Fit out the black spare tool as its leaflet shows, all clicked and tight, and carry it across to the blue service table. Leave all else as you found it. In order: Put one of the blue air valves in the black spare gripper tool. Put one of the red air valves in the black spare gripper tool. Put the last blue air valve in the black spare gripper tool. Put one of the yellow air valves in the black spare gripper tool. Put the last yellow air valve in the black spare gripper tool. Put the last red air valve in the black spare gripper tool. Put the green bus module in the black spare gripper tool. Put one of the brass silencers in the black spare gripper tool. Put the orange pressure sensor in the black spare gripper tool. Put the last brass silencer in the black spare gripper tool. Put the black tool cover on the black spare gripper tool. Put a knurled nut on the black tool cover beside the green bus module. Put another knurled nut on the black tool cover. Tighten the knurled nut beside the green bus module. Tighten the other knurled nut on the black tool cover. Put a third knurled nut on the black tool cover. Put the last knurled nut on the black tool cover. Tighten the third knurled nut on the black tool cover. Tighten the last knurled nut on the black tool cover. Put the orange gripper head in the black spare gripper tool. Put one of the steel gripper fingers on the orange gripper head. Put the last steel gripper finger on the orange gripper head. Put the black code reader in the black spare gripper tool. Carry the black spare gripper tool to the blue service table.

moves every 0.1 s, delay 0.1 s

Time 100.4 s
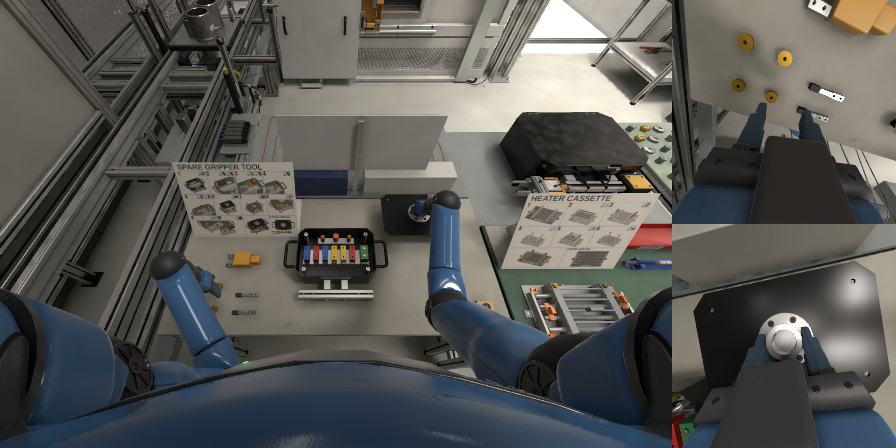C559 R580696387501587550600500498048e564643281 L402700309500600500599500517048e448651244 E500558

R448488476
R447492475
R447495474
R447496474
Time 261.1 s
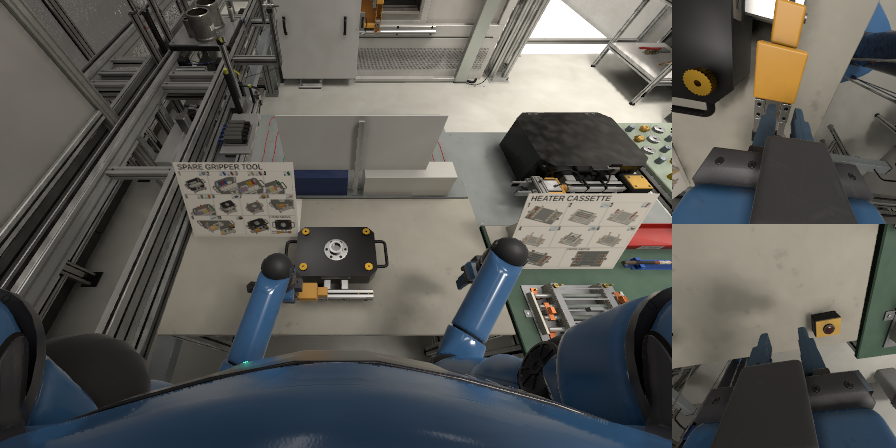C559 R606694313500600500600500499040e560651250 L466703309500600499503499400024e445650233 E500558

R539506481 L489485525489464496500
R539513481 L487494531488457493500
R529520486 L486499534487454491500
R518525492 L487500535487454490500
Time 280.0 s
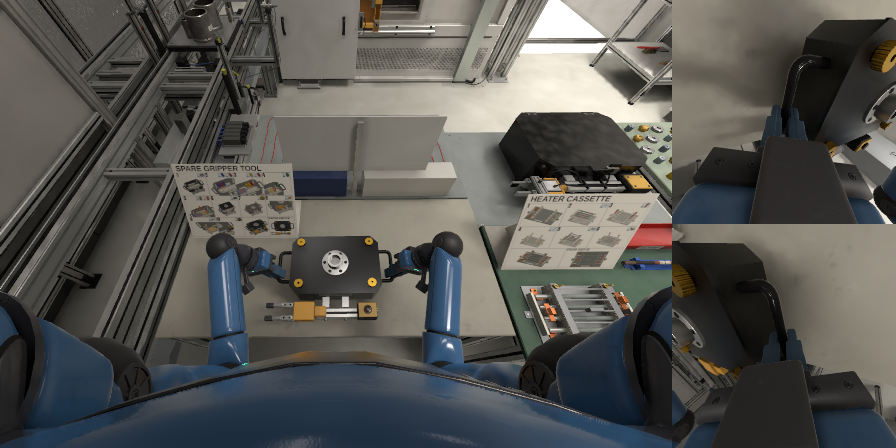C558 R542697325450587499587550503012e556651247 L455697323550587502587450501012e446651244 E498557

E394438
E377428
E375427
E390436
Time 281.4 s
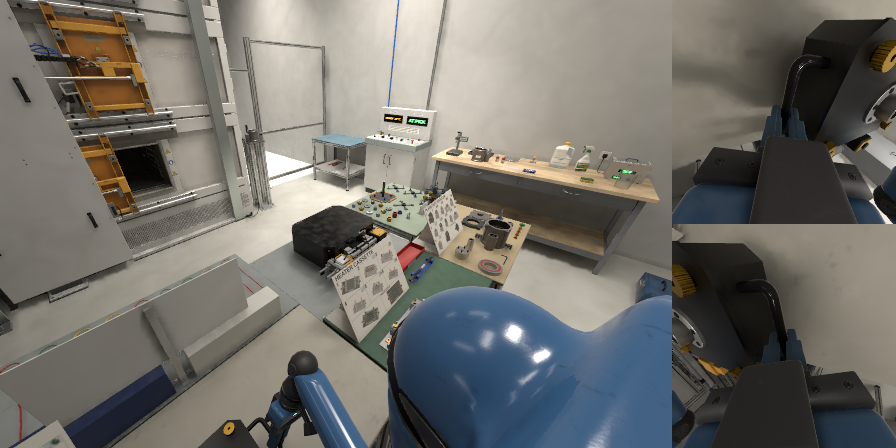C531 R462707320466587463558550565012e528662275 L404707256534587537559450563012e454662195 E452530

B498496489
B496493482
B495491475
B493489469
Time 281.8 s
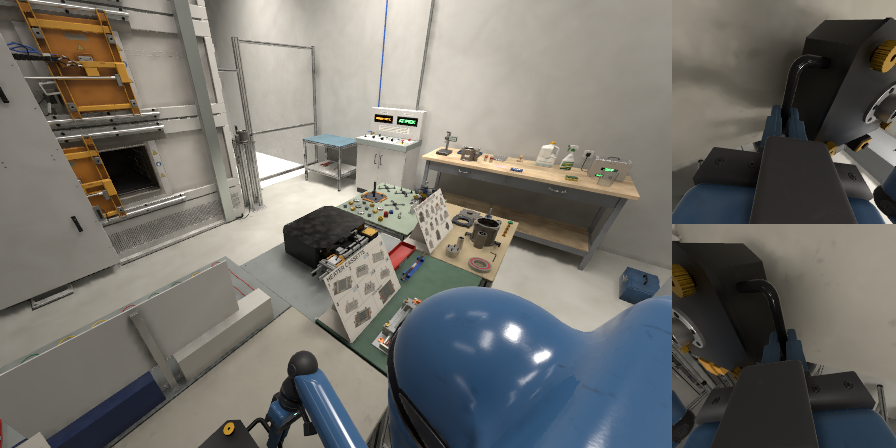C531 R463707320467587463558550565012e528662276 L404707256534586537559450563012e455662194 E452530

B492487463
B490485456
B489483450
B488481446
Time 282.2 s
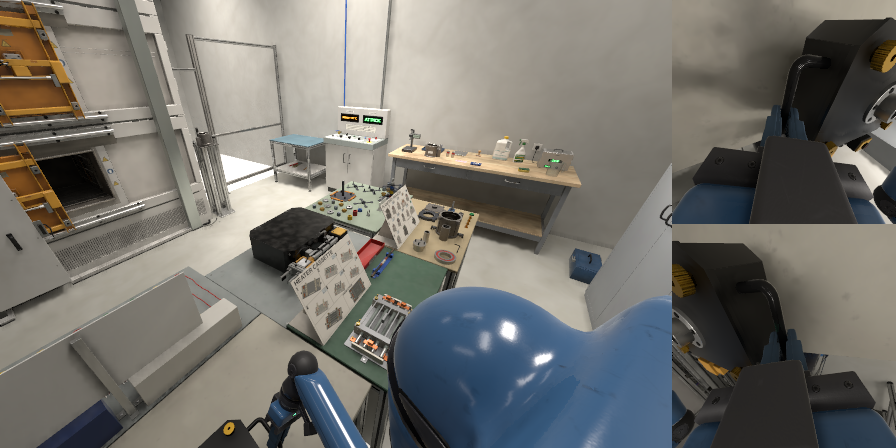C531 R462707320467587463558550565012e526662275 L404707256534587537559450563012e454662193 E452530

B487480441
B485478436
B484477432
B483475428
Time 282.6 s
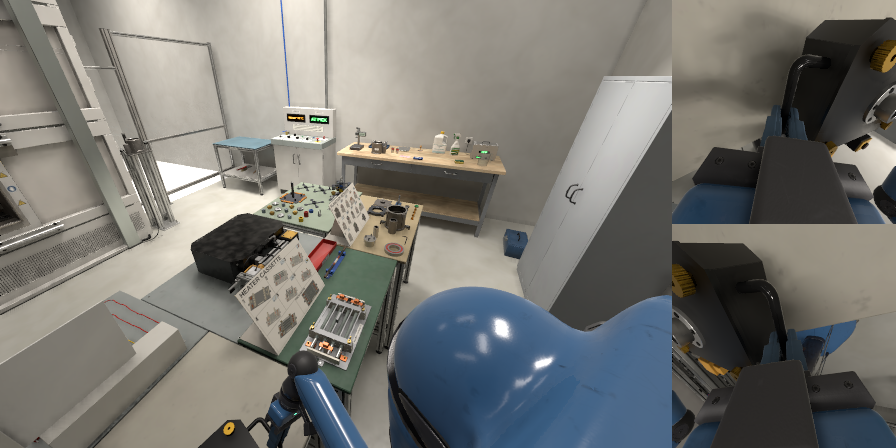C531 R463707320467587463558550565012e526661275 L404707256534587537559450563012e454661192 E452530

B483475425
B482474423
B481473420
B481472418
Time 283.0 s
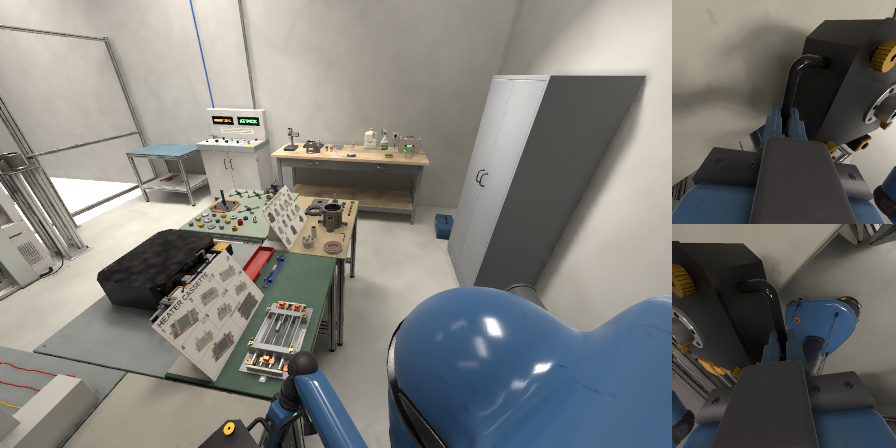C531 R462707320467587463558550565012e528661275 L404707256534587537559450563012e455661194 E452530

B481472417
B481472417
B481472417
B481472417
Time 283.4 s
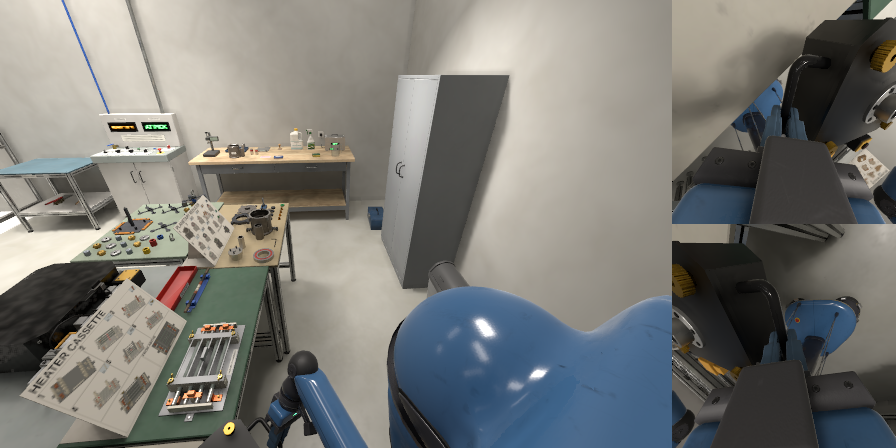C531 R462707320466587463558550565012e524661275 L404707256534587537559450563012e454661192 E452530

B481472418
B481473421
B482474423
B483475425
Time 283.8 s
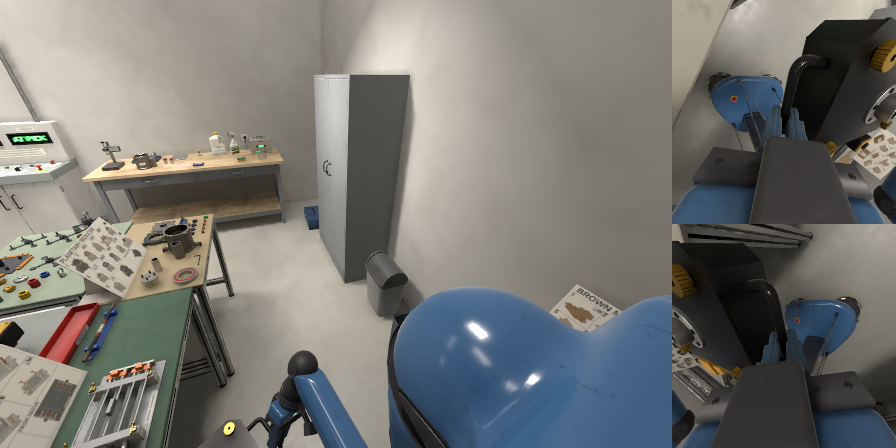C531 R462707320466587463558550565012e525661275 L404707255534587537559450563012e453661192 E452530

B484476428
B484477432
B485478436
B487479441
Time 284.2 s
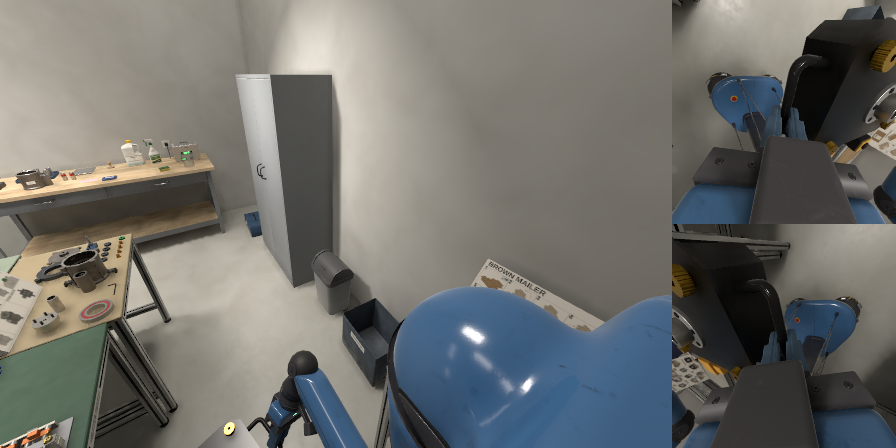C531 R462707320466587463558550565012e528661275 L404707256534587537559450563012e454661194 E452530

B488481446
B489483451
B490485456
B492487463
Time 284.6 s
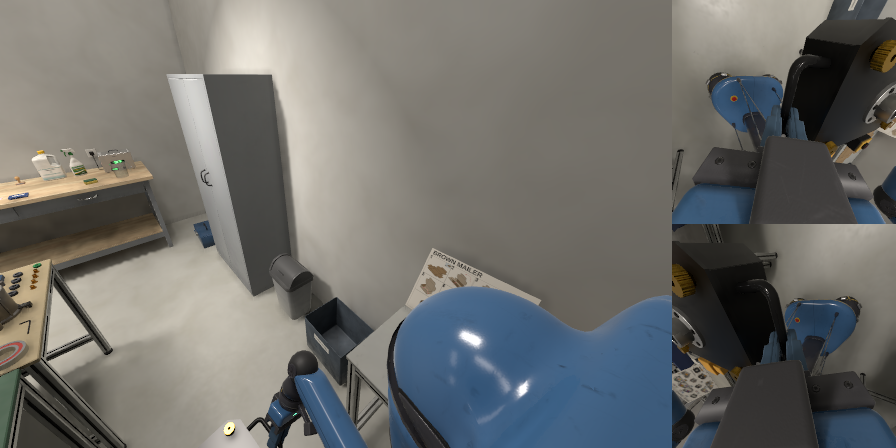C531 R462707320466587463558550565012e526661275 L404707256533587537559450563012e453661193 E452530

B494490469
B495492475
B496494482
B498496489
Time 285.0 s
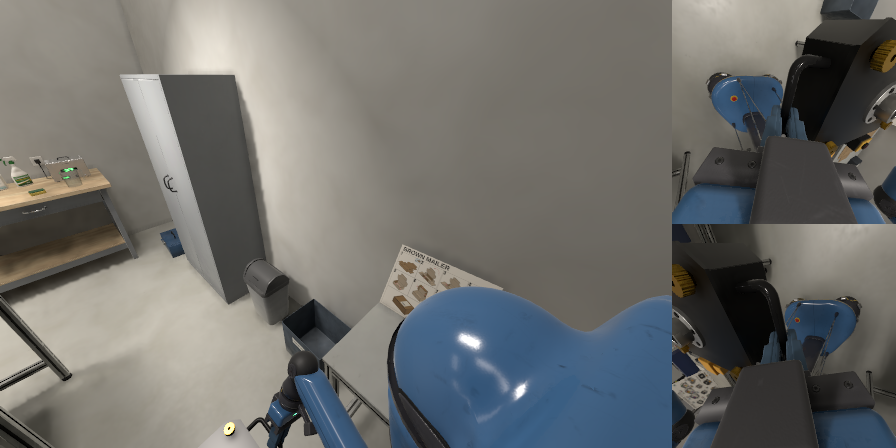C531 R462707320466587463558550565012e528662275 L404707256534587537559450563012e454662194 E452530

hold
hold
hold
hold
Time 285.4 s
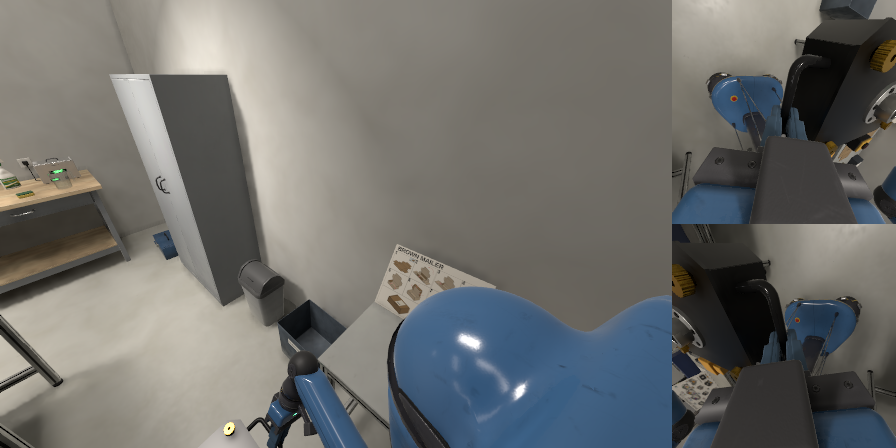C531 R462707320466587463558550565012e528662275 L404707256534587537559450563012e454662194 E452530

hold
hold
R504491500500500500500 L502492497501500500500 E501500
E515504
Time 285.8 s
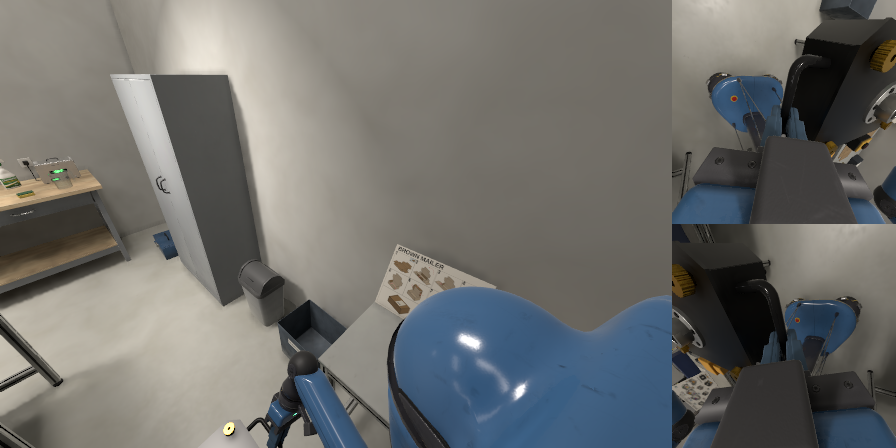C531 R462707320466587463558550565012e528662275 L404707256534587537559450563012e454662195 E452530

E543511
E577519
E607527
E624531
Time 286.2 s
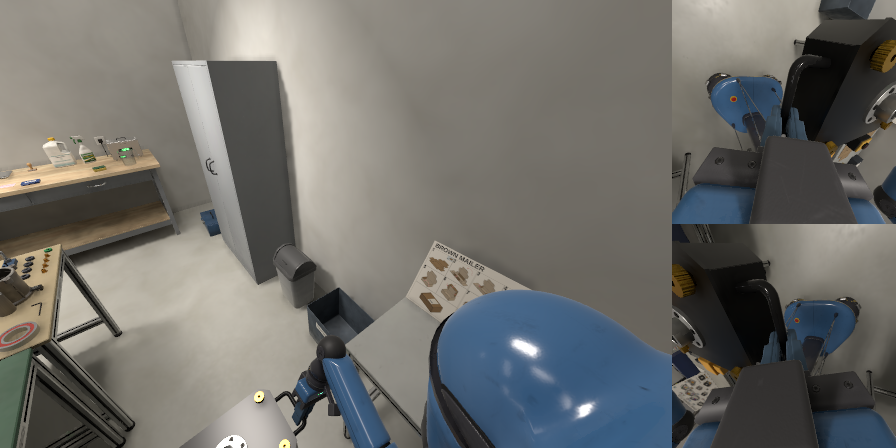C535 R489705328458587474573549547012e541660267 L416706281542586527574450545012e448660209 E468534

E625531
E610527
E580520
hold
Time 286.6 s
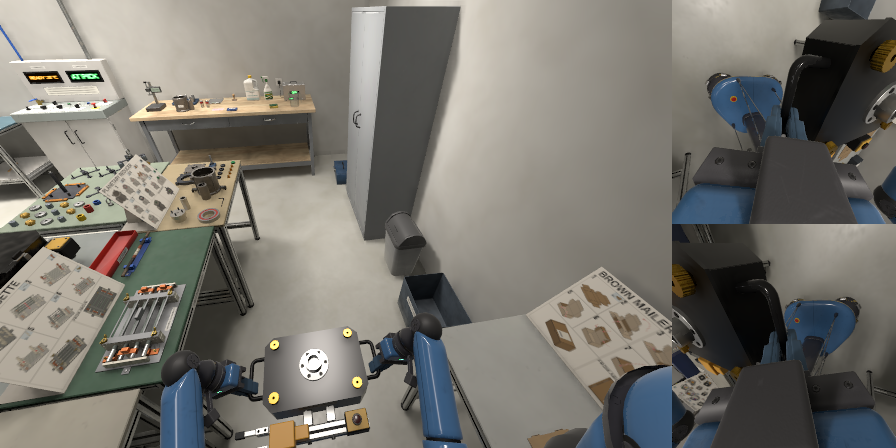C541 R535703324451587495586549510012e554657246 L449703315550586506586450508012e446657235 E494540

hold
hold
hold
hold
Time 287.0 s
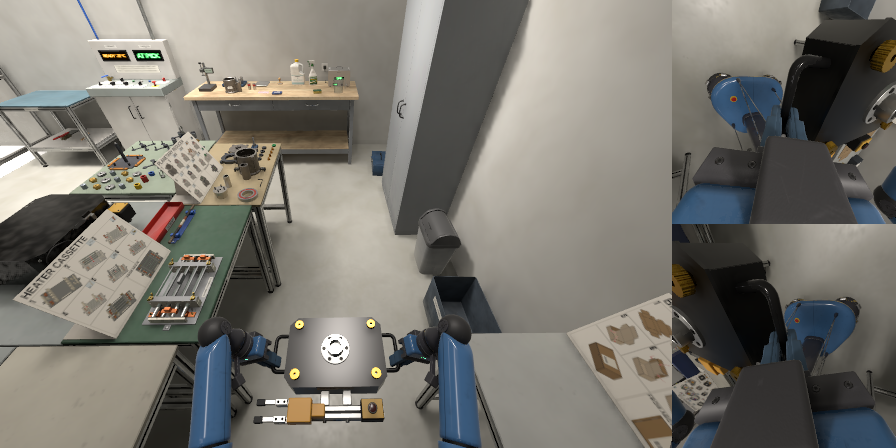C543 R545702320451587501587549501012e556657241 L458702320550586500586450498012e447657241 E500542

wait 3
B501500500
B503500500
B505500500
B506500500
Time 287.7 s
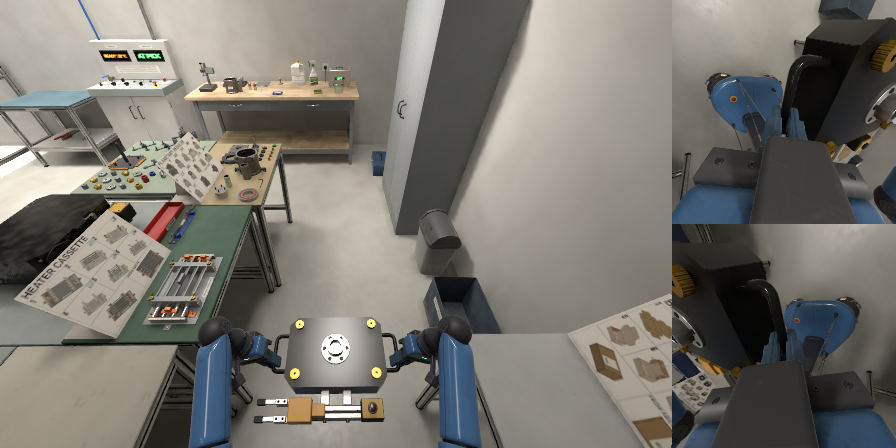C543 R545702320451587501587549501012e556657241 L458702320550586500586450498012e447657242 E500542

B507500500
B509500500
B511500500
B512500500
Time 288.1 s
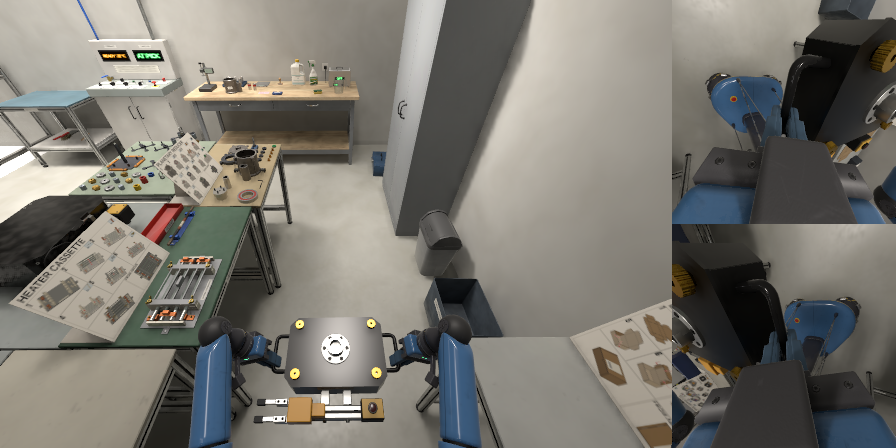C543 R545702320451587501587549501012e556657241 L458702320550586500586450498012e447657241 E500542

B513500500
B515500499
B517500499
B518500500
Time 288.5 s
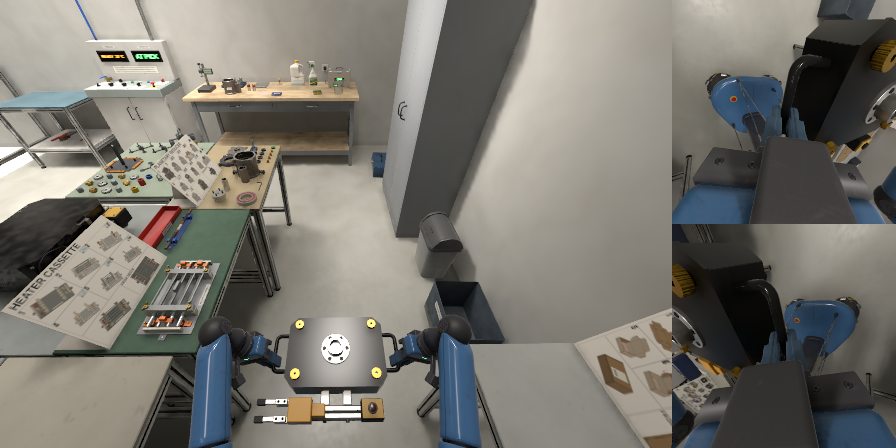C543 R545702320451587501587549501012e556657241 L458702320550586500586450498012e447657242 E500542

B519500500
B521500500
B522500500
B524500500
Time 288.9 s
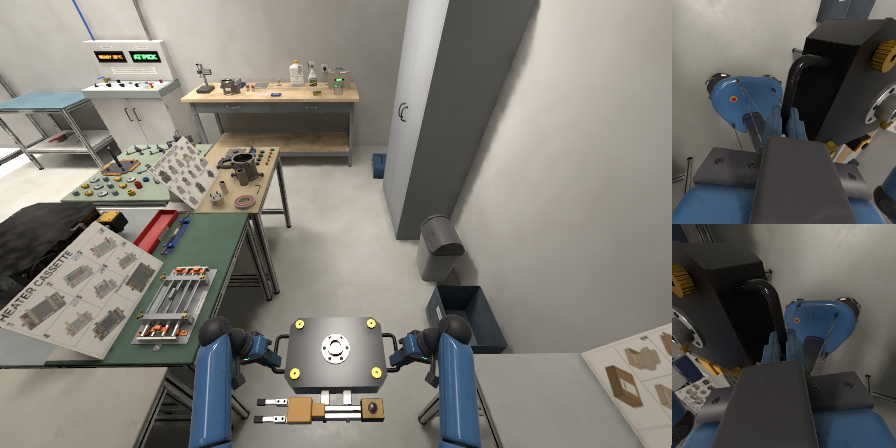C543 R545702320451587501587549501012e556657240 L458702320550586500586450498012e447657240 E500542

B525500499
B526500499
B527500500
B529501500
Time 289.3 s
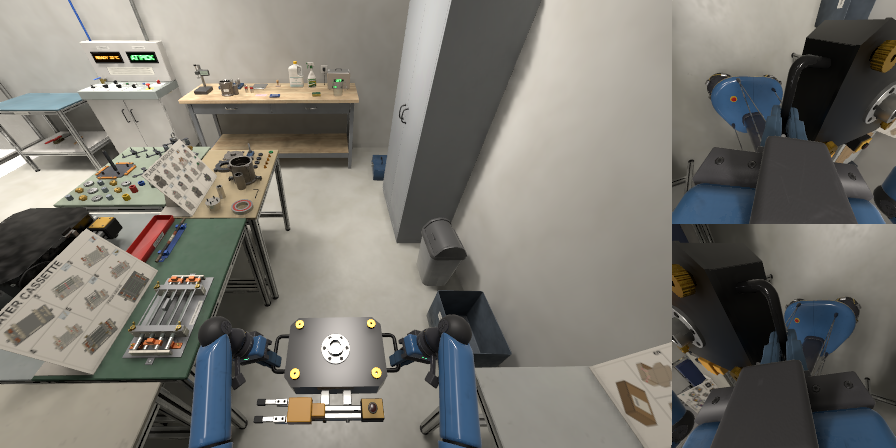C543 R545702320451587501587549501012e556657240 L458702320550586500586450498012e447657240 E500542

B530501499
L498492498 B530500499
B531500500
B533500500
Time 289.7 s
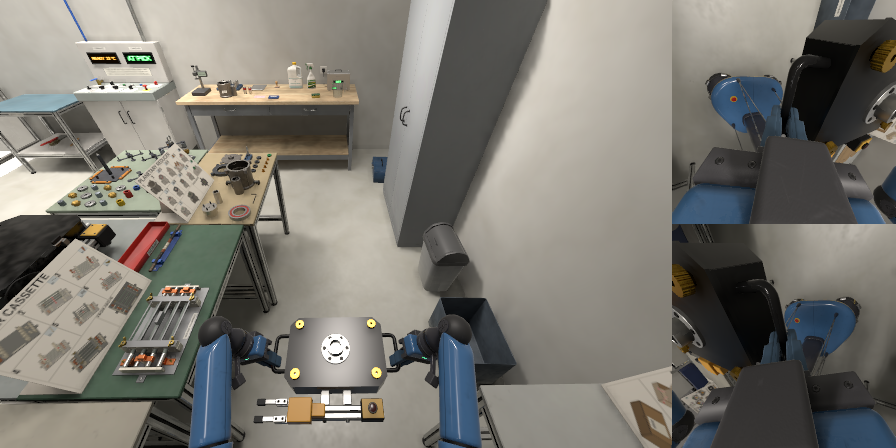C543 R545702320451587501587549501012e556657239 L458702320550586500586450498012e447657240 E500542

R502493497 B534500500
B535500499
B536500499
B536500500
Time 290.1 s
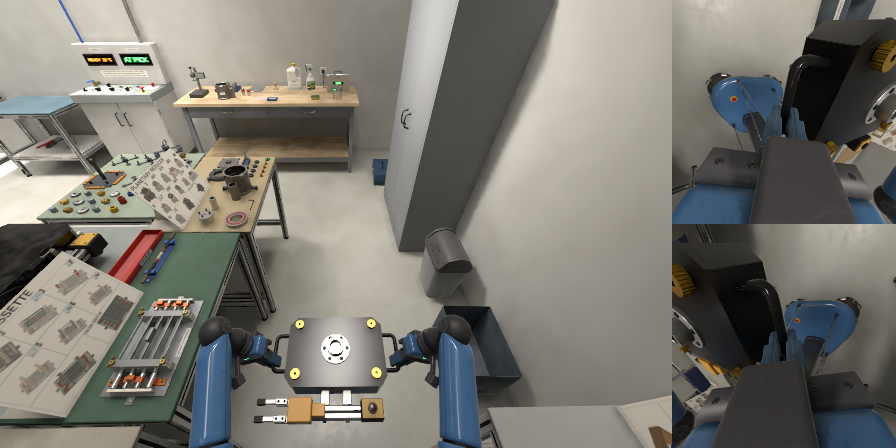C543 R545702320450587501587550501012e556657239 L458702320550587500587450498012e447657240 E500542

B537500500
B538500499
B539500499
B539500500
